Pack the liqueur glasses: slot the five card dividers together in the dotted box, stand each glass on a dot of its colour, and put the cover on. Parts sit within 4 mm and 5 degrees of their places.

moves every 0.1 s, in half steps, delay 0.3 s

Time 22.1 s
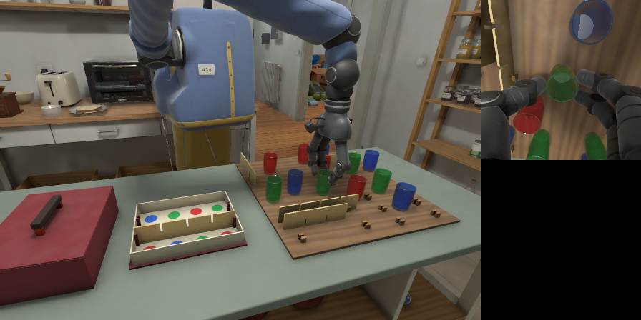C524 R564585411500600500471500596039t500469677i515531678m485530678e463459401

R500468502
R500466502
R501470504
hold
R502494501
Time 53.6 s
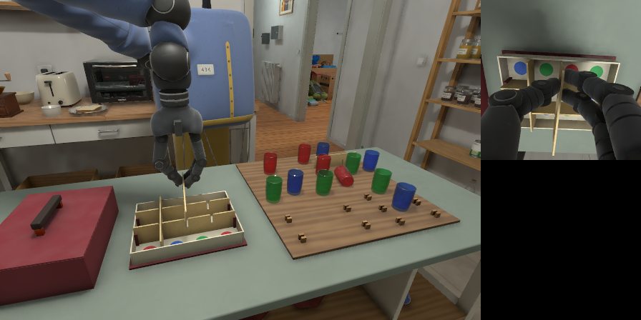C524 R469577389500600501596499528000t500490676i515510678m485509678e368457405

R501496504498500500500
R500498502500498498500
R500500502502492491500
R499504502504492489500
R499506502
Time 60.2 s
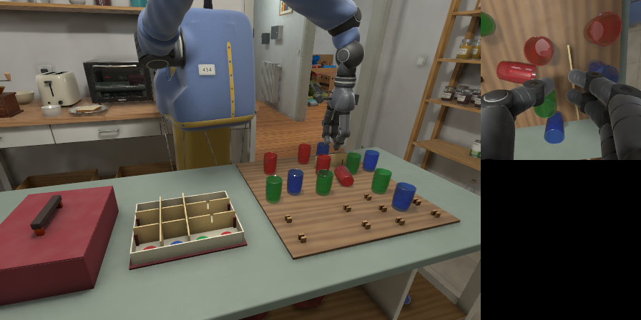C524 R584575451499600501493499600017t500479677i515519678m485519679e489444421

R529508518500492498500
R510502506
hold
hold
R499498502
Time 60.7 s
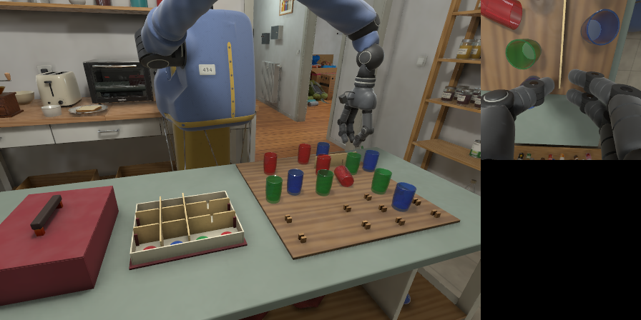C524 R603577461499600500473500596017t500479677i515519678m485519679e506446433

hold
hold
R498498500
R496498501
hold
hold
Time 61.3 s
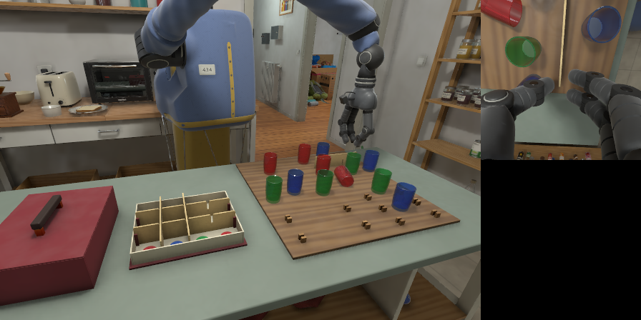C524 R603577461500600500473500596017t500479677i515519678m485519679e506446433

hold
R500510500
R501524498
R502532500
R500532500
R500532502
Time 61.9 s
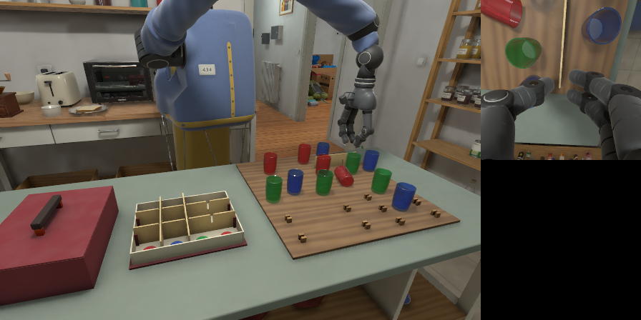C524 R602578461500600500473500596017t500479677i515519678m485519679e506447432

R500528502
R499526502
R498520500
R498510500
hold
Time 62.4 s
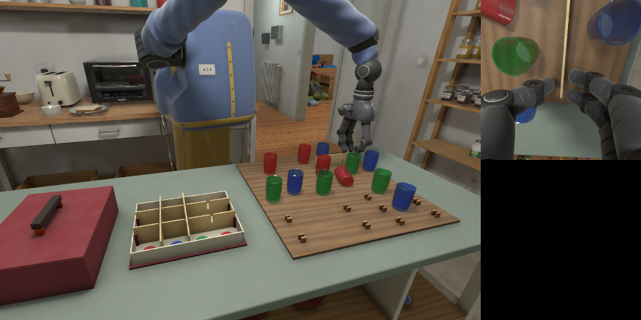C524 R603588460500600500473500596017t500479677i515519678m485519679e509453431

hold
Rt500505500i500496500m500495499
Rm500494499
Rt500505500i500496500
Rt500505500i500495500m500495500
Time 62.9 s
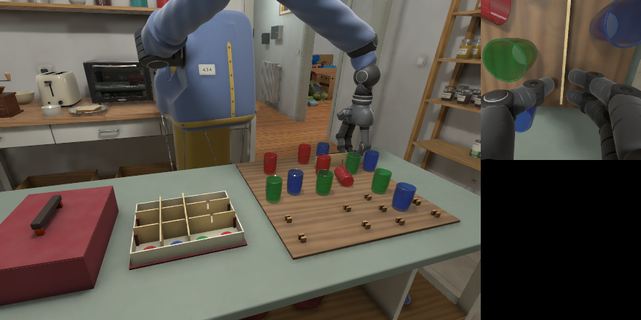C524 R603591460500600500473500596017t500479677i515519678m485519679e509455430

Rt500505500m500496500
Rt500505500i500495500m500496500
Rt500505500i500495500m500495500
Rt500500499i500495500m500501500
Rt500505497i500497498m500497498
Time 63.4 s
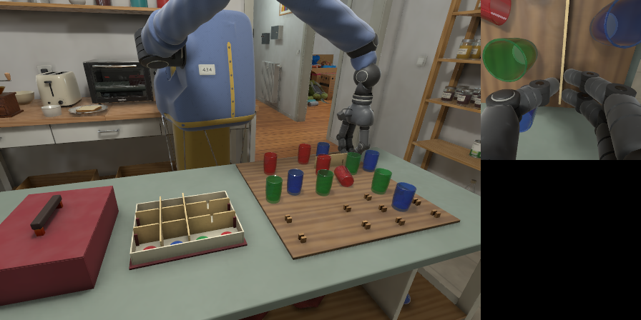C524 R603591460500600500473500596002t500487677i515513678m485511678e509455430

Rt500510495i500494497m500493497
Rt500515493i500492495m500489495
Ri500492496
Rt500513494
hold
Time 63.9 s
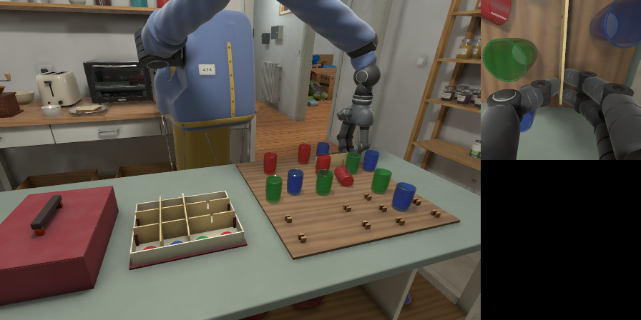C524 R603591460500600500473500596000t500489676i515510678m485510678e509455430

hold
R500482502
R499460502e491474506
R493432497e479456507
R484412492500502500500e467448502
R464418471500508500500e449452485
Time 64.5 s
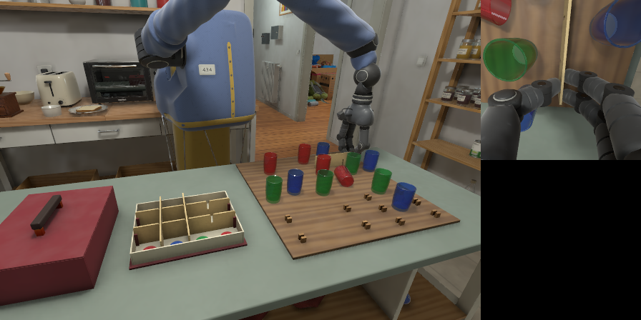C524 R603589460500600500473500596000t500490676i515511677m485510677e509454430

R442438454500514500500
R428466441500524500500
R423486436500530502500
R419496435500534502500e422504449
R421498436500534500500e419504451
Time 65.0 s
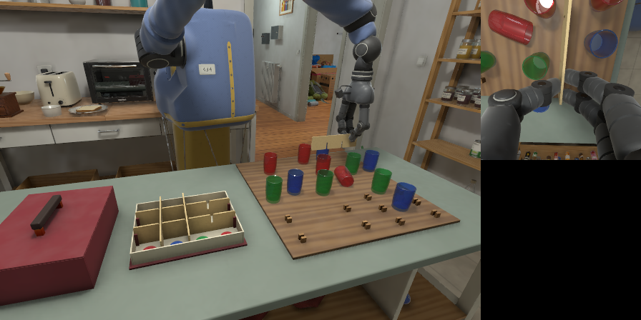C524 R595571454501600500478501598000t500490676i515511677m485510677e497441428

R421498436500534500500e419506453
R421498436500534502500e420508457
R421498434500534502500e421508461
R421498434500534502500e419510464
R421498436500532502500e418510468
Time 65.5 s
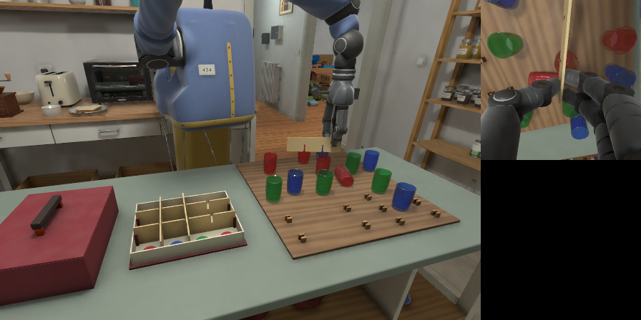C524 R574569436501600500509500600000t500490676i515511677m485510677e474441414

R421498436498532500500e419510472
R421498436498534500500e418510476
R421496436500534502500e419512478
R423498436500534502500e419514480
R423498436500534500500e420512484
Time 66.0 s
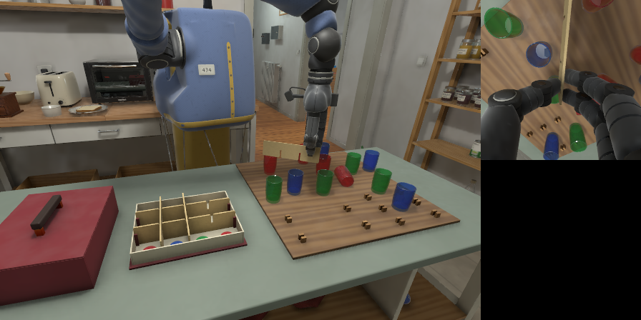C524 R552569417501600500540500592000t500490676i515511677m485510677e450443404

R421498436498534500500
R421496436499532502500
R421496436500532502500e426514493
R423498436500534500500e425514495
R421496434498534500500e427514497
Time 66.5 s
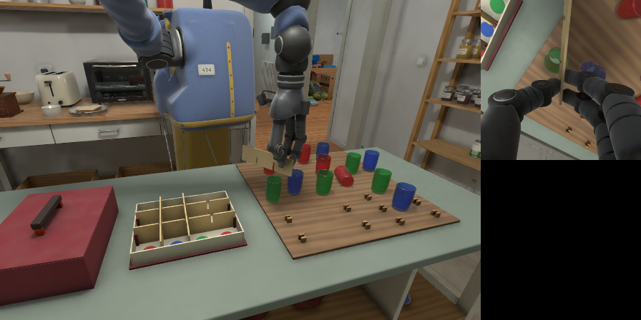C524 R530569399501600500567499574000t500490676i515511677m485510677e427445399

R421496434498534500500e430516498
R421496436500534502500e430518500
R424500438500532502500e438522500
R428514441498528500500e447522500
R434530448498522500500t500512495i500491496
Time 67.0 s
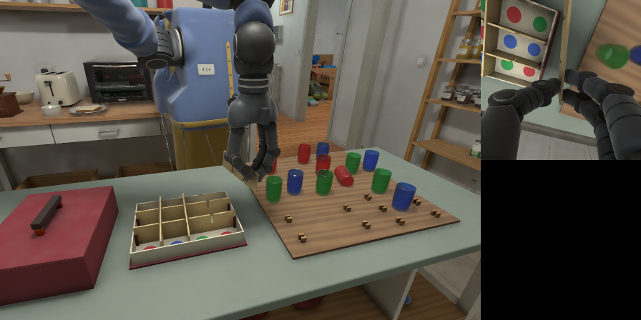C524 R508569380501600500587499549000t500490676i515511677m485510677e406449398

R457536467
R482534486
R498520499499500502500
hold
hold
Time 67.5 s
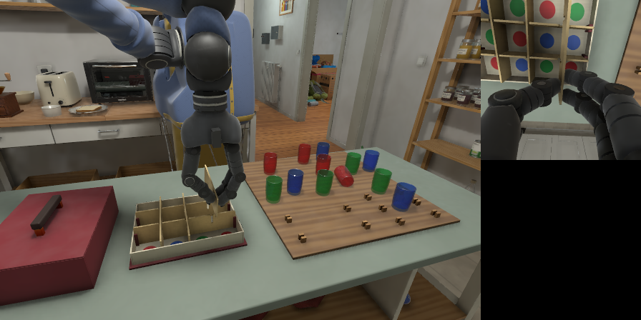C524 R490575365501600501596499528000t500490676i515511677m485510677e391455398

hold
hold
hold
R502496501
R505496503
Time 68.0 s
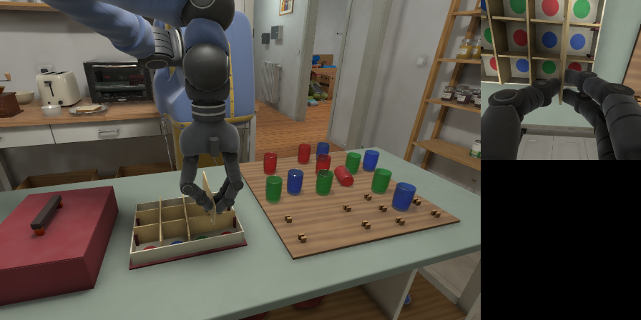C524 R489578365500600500596500528000t500490676i515511677m485510677e392456397

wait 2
R500496502
hold
R499498502501500494500
R496502501505498486500
R496504499507498484500
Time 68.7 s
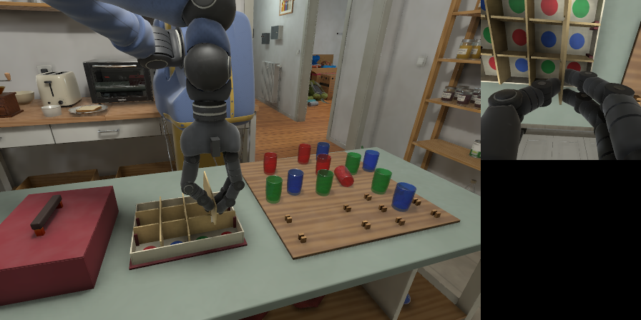C524 R490578365500600500596500528000t500490676i515511677m485510677e392456397

R498506500
R501508504
R503508505
R503508503
R500508502
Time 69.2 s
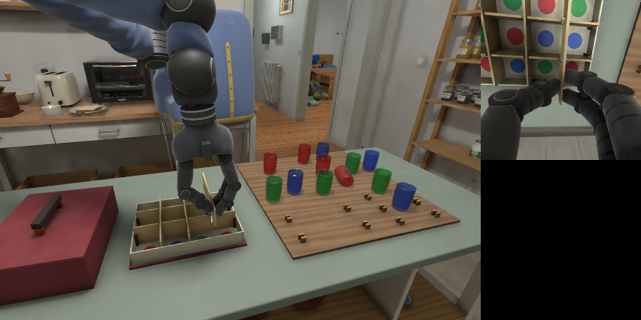C524 R489579364509600503595491529000t500490676i515511677m485510677e385461397

R500508502e503504497
R500508502
R502506501
R500508502
R501508504
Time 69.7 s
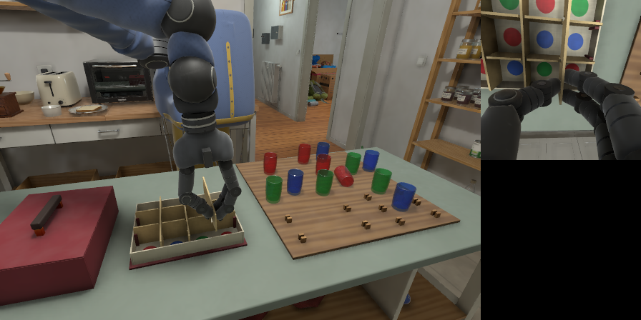C524 R489583364508600503595491529000t500490676i515511677m485510677e385462397

R501508504
R500508502
R500508502
R501508504
R499508504
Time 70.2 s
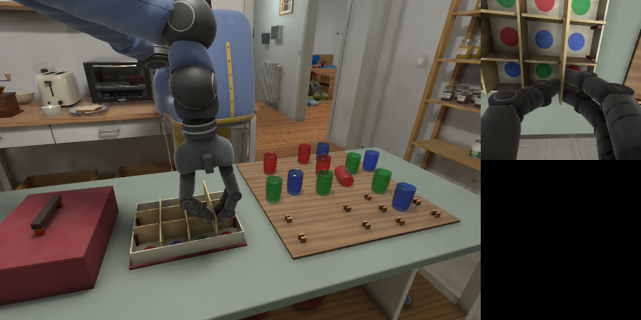C524 R489585364509600503595491529000t500490676i515511677m485510677e385463396

R499508504
R501510504
R501510504
R500510502
R500508502
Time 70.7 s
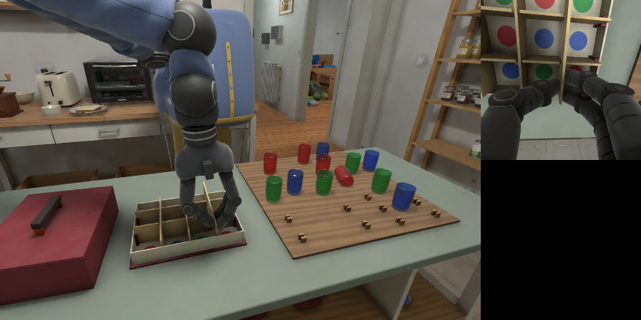C524 R489588364508600504595491529000t500490676i515510677m485510678e386465396

R500508502
R500506502
hold
hold
R502496501t500508497i500493498m500492497
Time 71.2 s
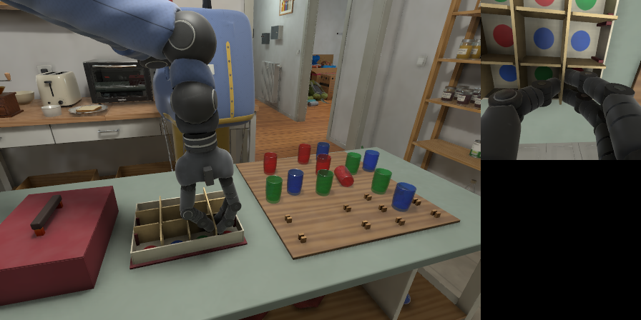C524 R489592365508600503595491529000t500490676i515511677m485510678e386467395

Rt500503499i500498499m500497499
Rt500499500i500501500m500501500
R501496504t500498500i500502500m500502500
Rt500497500i500503500m500503500
Rt500496500i500504500m500504500
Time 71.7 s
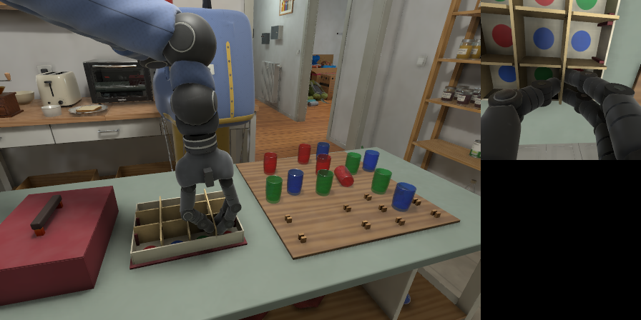C524 R489592364508600503595491529000t500489676i515511678m485510678e386467395

Rt500494500i500505500m500505500
R500494502
R500478502t500488500i500511500m500511500e501488504
R506458507t500481500i500518500m500519500
R517432519t500475500i500525500m500525500
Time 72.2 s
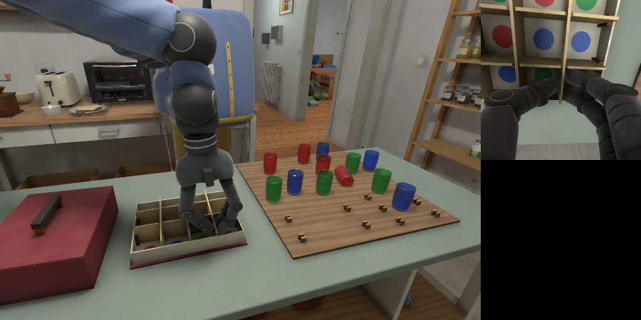C524 R489592365509600503595491529008t500484677i515516678m485515678e386467395

R532420531500498500500t500480500i500520500m500521500
R553438549500490502500e540464503
R570464562499484504500e561472496
R579486572499480504500e572484491
R579496574499478502500e572486493
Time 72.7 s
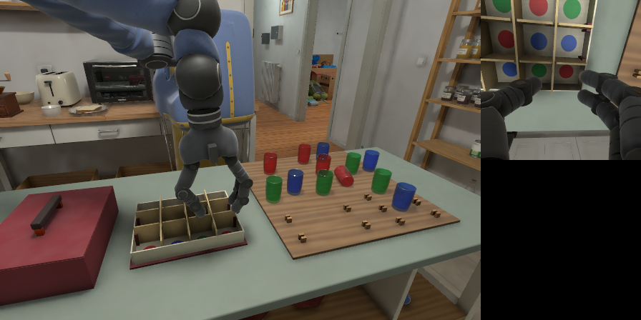C524 R493579368509600503595491530058t500459677i515539678m485539678e386460397

R577498572500476502500e575486495
R577496572500476502500
R579496574498478500500
R581498573498478500500e582494499
R579500574499478502500e587494502
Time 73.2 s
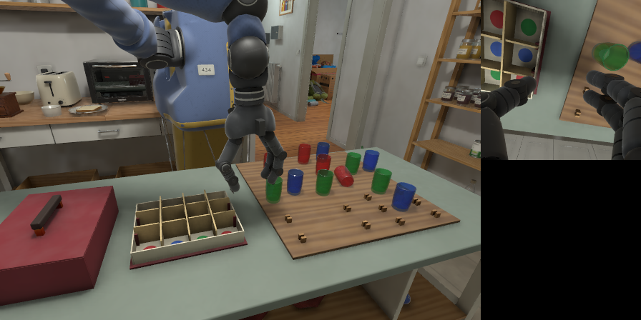C524 R513575386505600503588494547067t500454677i515544678m485544678e406453396

R579498574499478502500e588494506
R579498574500478502500e586494508
R577496572500478500500e587494512
R577498572498478500500e588496516
R579498572498478500500e591498520
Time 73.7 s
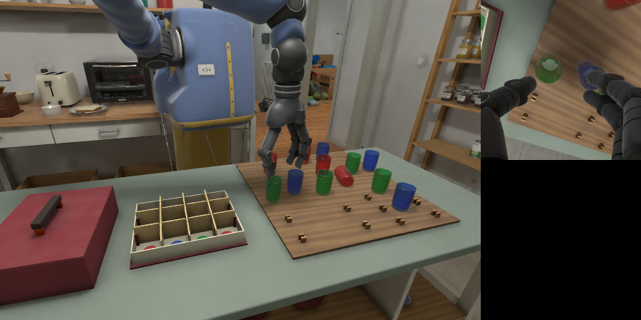C524 R534575405503600502576496565067t500454677i515544678m485544678e430450397

R579498574498478500500e592498523
R577498574498478500500e591498528
R577500572498478500500e589500530
R571502565498480500500e583504530
R553506551498486500500e561506523
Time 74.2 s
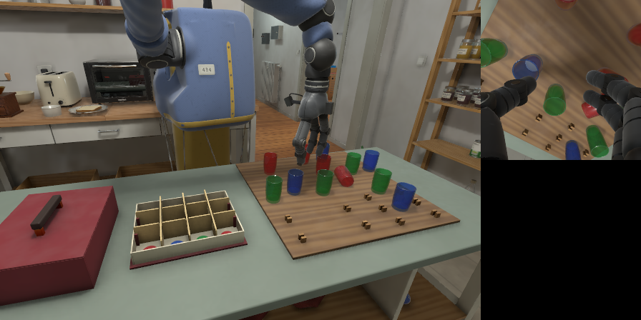C524 R555575425501600501561498579067t500454677i515544678m485544678e456447403

R533510533
R514504515500498498500
hold
hold
hold
